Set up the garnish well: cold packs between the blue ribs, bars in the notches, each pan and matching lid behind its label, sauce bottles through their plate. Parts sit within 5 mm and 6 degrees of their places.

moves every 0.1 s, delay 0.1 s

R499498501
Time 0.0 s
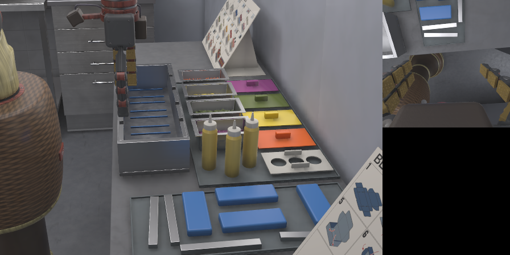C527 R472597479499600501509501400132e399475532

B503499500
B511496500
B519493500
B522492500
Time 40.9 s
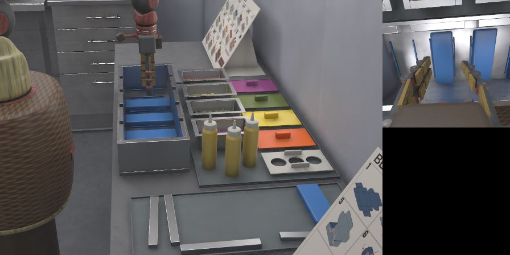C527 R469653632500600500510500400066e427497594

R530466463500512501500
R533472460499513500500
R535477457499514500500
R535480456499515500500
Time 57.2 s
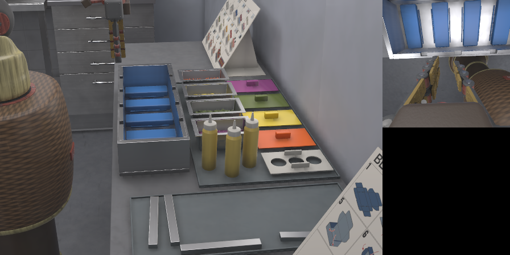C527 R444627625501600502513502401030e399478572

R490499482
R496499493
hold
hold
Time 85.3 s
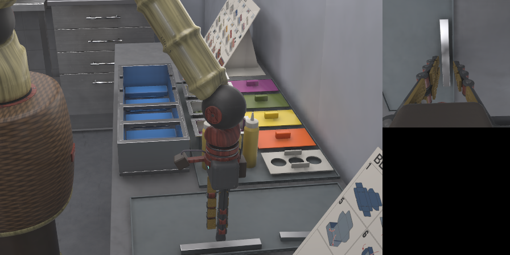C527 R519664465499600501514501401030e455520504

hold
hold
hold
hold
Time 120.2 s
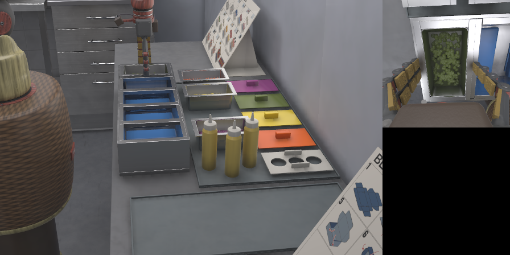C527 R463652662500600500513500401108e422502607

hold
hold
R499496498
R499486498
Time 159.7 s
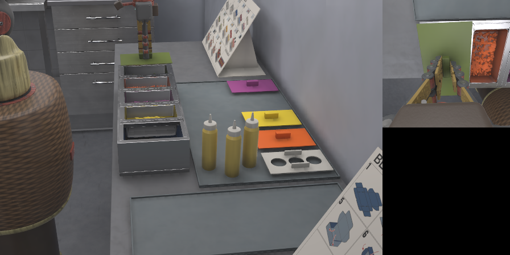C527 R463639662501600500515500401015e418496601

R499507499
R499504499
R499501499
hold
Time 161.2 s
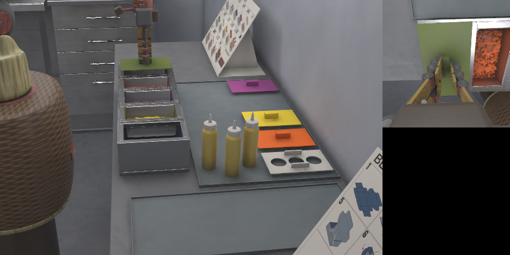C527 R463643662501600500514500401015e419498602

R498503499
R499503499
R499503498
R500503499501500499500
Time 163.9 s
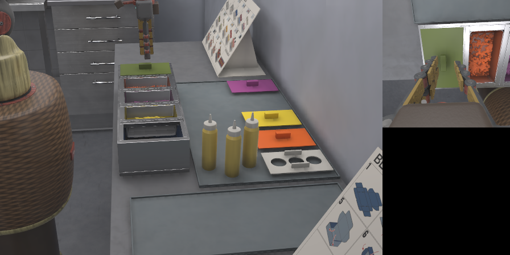C527 R466635660502600501513500401034e417494598

R547499464
R547503464
R545505464499500500500
R545506464
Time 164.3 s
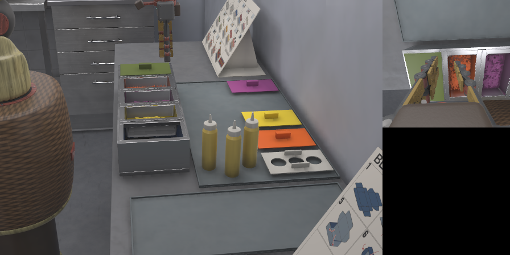C527 R485635646501600501513501401034e426494592

R545507463
R546508463
R545508463
R546508464
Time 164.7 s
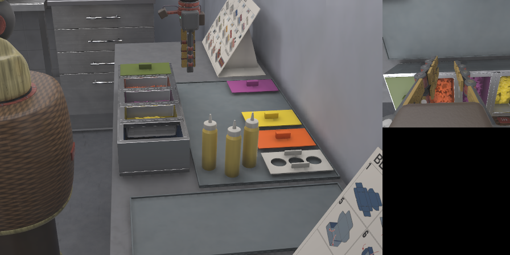C527 R503638632500600500513500401034e437499588

R545509464
R545509464
R545509464
R546508464
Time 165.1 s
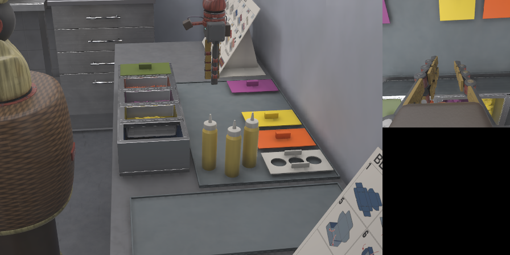C527 R522642618500600500513500401034e448505583

R545509464
R545508464
R545509464499499500500
R545509464
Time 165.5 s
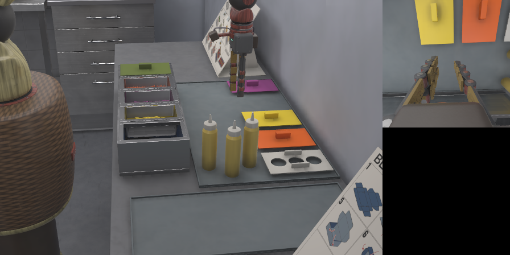C527 R541646605500600501513500401034e460513577

R545511465
R542514467
R538517469
R529519476
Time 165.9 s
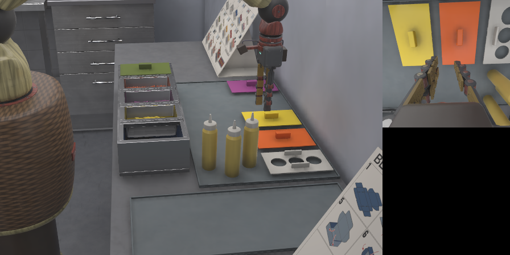C527 R560651591499600500514500401034e472526571

R518519485
R507515493
hold
R499499500
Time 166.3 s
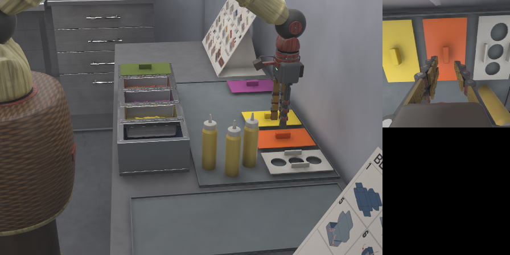C527 R569660584499600500514500401034e478536568

hold
hold
hold
hold
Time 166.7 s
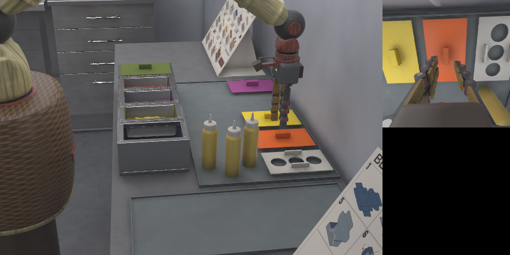C527 R569660584500600500514500401034e478536568

R504505499
R508512500500501500500
R506521499
R503523499
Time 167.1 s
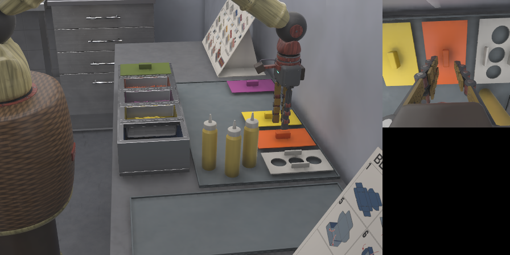C527 R571662584500600500513500401034e480540568

R499519499
R498511499
R498504499
hold
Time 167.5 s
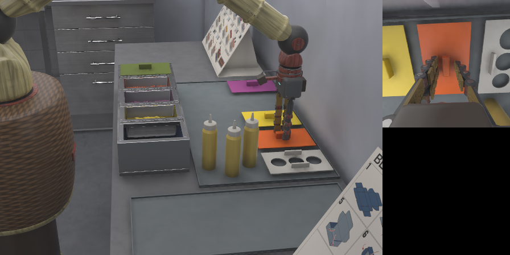C527 R572671585500600500513500401034e482546568

hold
hold
R499498499501500500475
hold
hold
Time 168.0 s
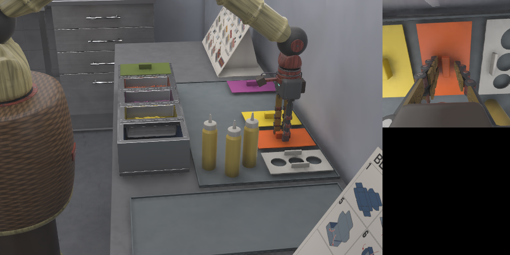C527 R572671585500600500513500401034e482546568

hold
hold
hold
hold
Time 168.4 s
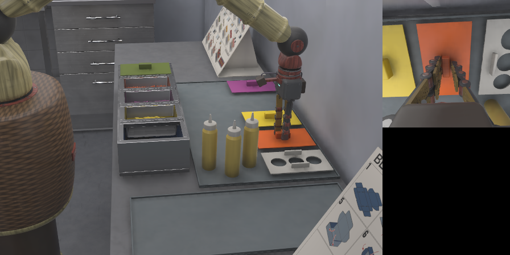C527 R572671585500600500513500401016e482546568

hold
R499498499500500500493
hold
R497492500
R494481501
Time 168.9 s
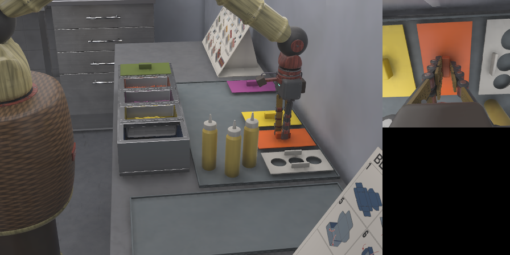C527 R572671585500600500513500401015e482546568

R485470506
R470465513
R458466519
R452470522
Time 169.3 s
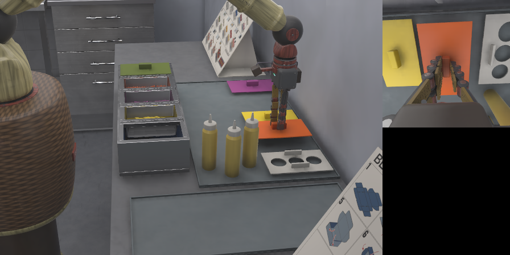C527 R566662587500600500513500401015e477535569

R451474522
R451477523
R451479523500499501500
R449480523
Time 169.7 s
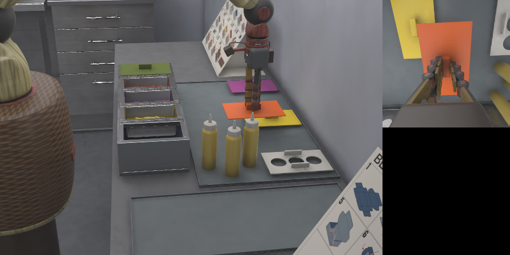C527 R547652596501600500513500401015e464518573

R448481524
R448482524
R448483524
R448484524
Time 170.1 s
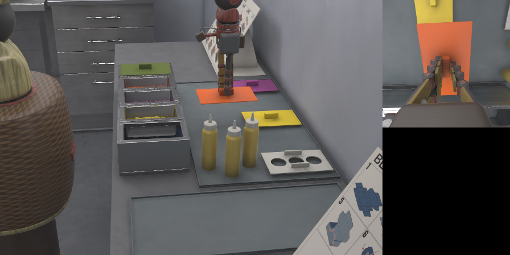C527 R527645606501600500514499401015e451506577

R448485524
R448486525
R448487525
R447488525501499501500
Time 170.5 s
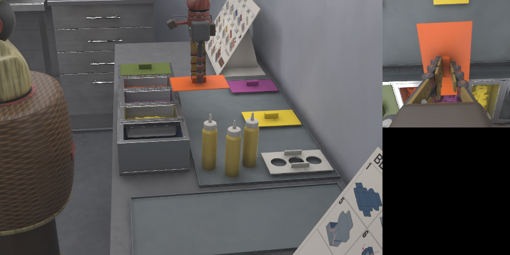C527 R506639616501600500514499401015e437497580

R447489525
R447491525
R447495524
R449499524
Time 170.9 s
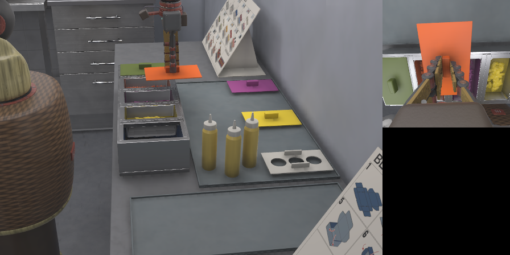C527 R485635626501600500515500401015e424490582

R457505520
R470512514
R483515507
R494513503
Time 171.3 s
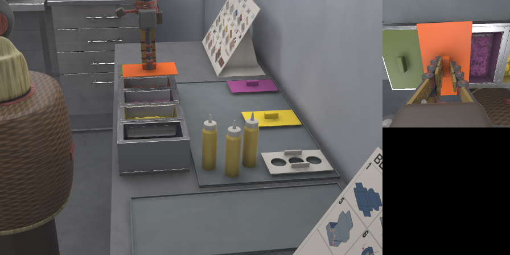C527 R468637634501600500515499401015e417489586

R498509500
R499506499
R499503499
hold
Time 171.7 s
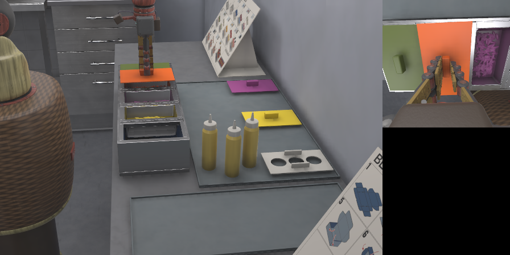C527 R467642635500600500515500401015e419491588

hold
hold
R499499499
R499502499500502500500
R499504499
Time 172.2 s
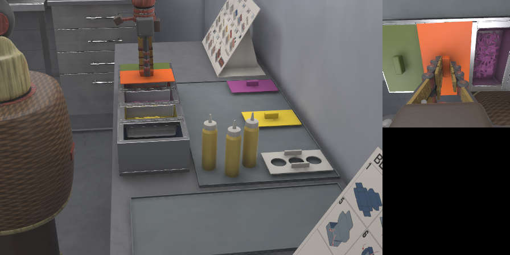C527 R467643635500600500515500401015e419492588

R499504499
R499504499
R498504498
R498504498
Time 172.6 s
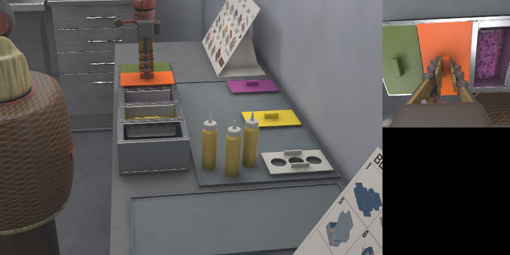C527 R467645635500600500513500401015e420493589

R499504499
R499503499
hold
hold
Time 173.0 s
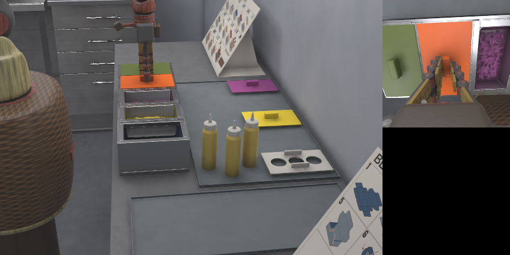C527 R467648635500600500513500401015e421494590

R499498499
hold
hold
hold
R499498499500500500519
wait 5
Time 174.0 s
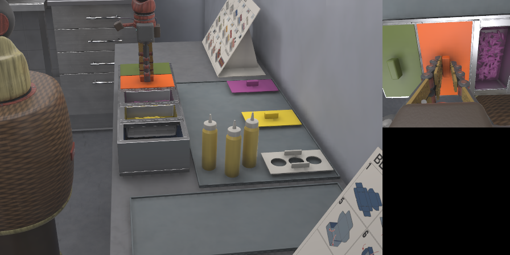C527 R467648635500600500513500401021e421494590

hold
hold
hold
R499489498
R499477498
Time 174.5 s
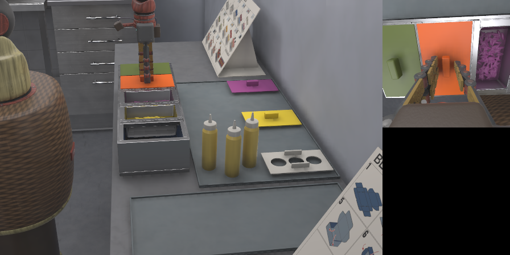C527 R467648635500600500513500401034e421494590

R504468501501500499500
R509468504
R523476511500500498500
R537486518500500497500
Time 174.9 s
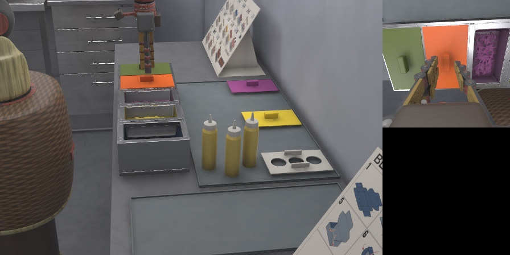C527 R468638636501600501513501401034e417489586

R546497523500500496500
R550502525500501495500
R548506524501501495500
R548506524501500495500
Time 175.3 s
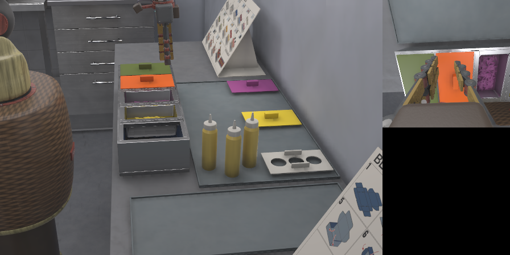C527 R485635645505600500513500401034e425494592

R547508524501500495500
R548509524501500494500
R548510524501500494500
R548510524501500494500
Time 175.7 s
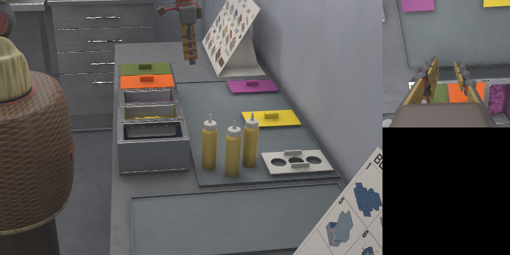C527 R505639655511599501512499401034e435504600

R548510525502500494500
R548511525502500495500
R548510524501500495500
R548511524501500494500
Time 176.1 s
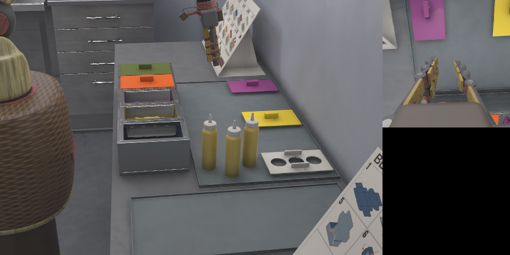C527 R525644665517599502512500401034e446516607

R547512524501500494500
R547514524502500494500
R543517521501500495500
R537520518501500495500
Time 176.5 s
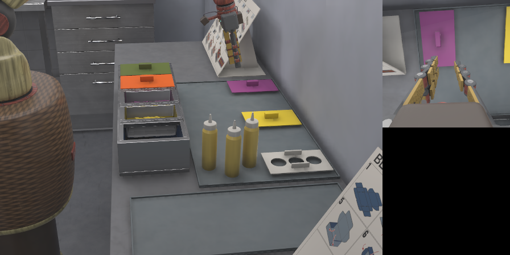C527 R544650676523597502512499401034e456533613

R526520513
R514518508
R505511503501499498500
hold
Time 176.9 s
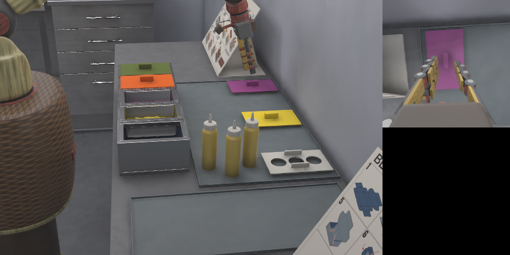C527 R556659682526597502512499401034e462550618

hold
hold
hold
hold
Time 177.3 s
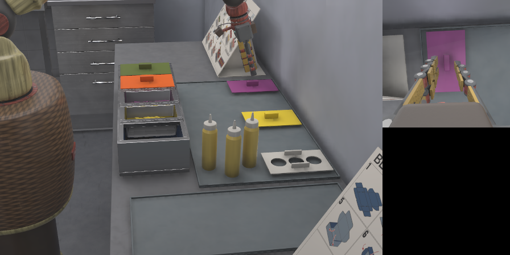C527 R557660682527596503512500401034e462551618

R500505498
R502512497
R501519497500499500500
R500519499
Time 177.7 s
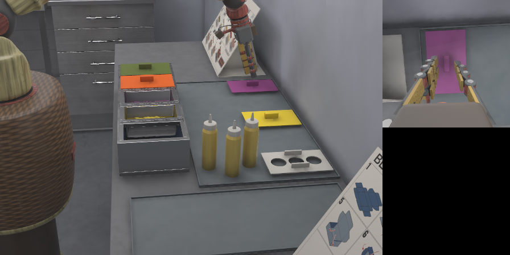C527 R557663682527596503512500401034e463554618

R498515499
R498509499
R499503498
hold
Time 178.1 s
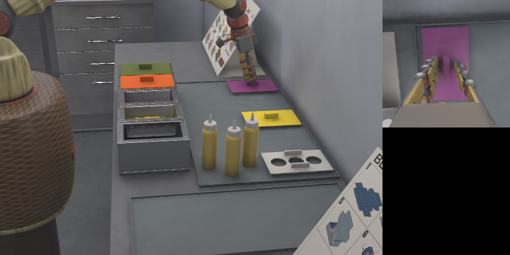C527 R557670682527596503513500401034e463559618

hold
R498497499
hold
hold
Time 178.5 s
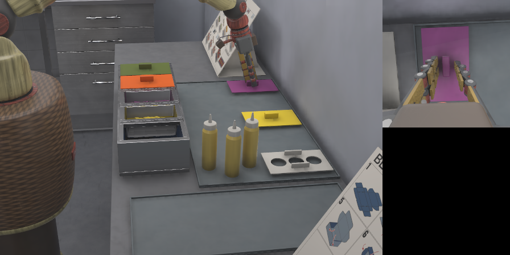C527 R558670682527596503513500401034e464559618

hold
R498497498
hold
R498497498
hold
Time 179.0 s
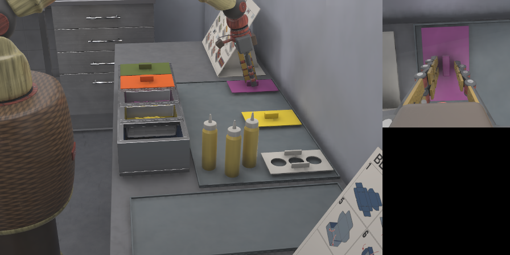C527 R557670682527596503513500401034e463559618

hold
R498498498501500500475
hold
hold
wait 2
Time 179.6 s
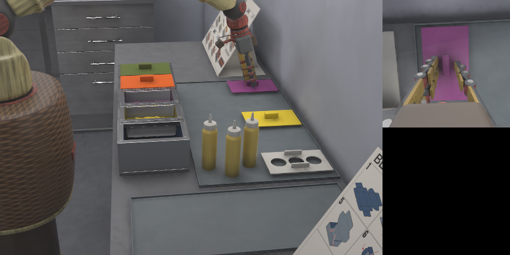C527 R557670682527596504513500401035e463558618

hold
hold
hold
hold
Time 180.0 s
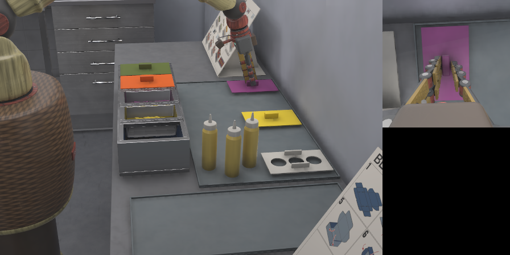C527 R557670682527596504513500401017e463558618

hold
R498495499
R496485497500500499493
R492474493
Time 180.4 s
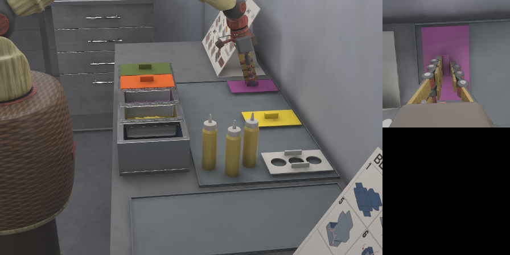C527 R557670682527596504513500401015e463558618

R481466484
R470465475
R462467468
R459471465
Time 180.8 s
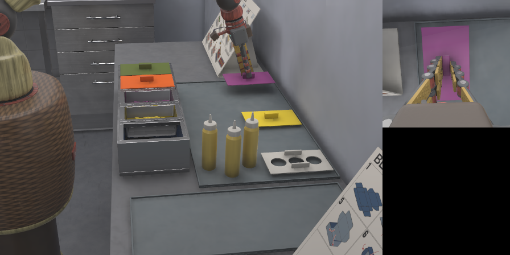C527 R551660677529596505513501401015e459541614

R457476464
R457479464499500502500
R456480464
R456480463
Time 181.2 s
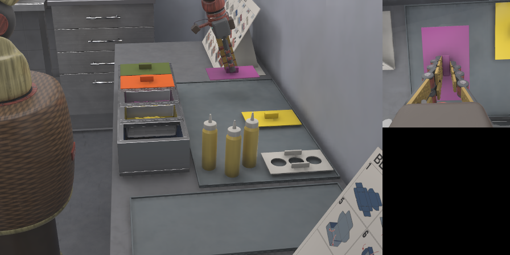C527 R535650663528596505514501401015e448520606

R456481462499500501500
R456482462
R455483462
R455483462
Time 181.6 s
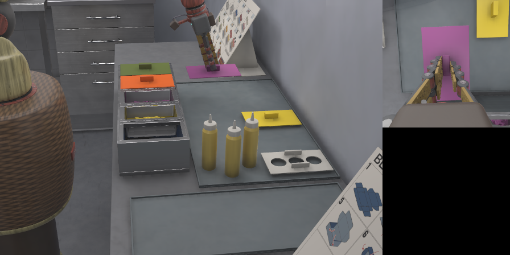C527 R517643648528596505514501401015e437505596

R455484462
R455485462
R455487462
R455487462
